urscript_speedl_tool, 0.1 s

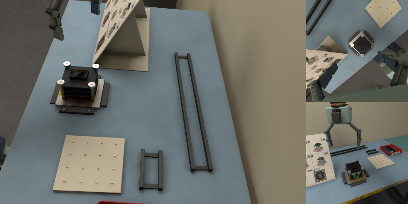R -157 453 683, 0 100 0, -49 0 -87, 138. Base. Camera 675, 7 73 68, 100 -9 0

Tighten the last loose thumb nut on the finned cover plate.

halt
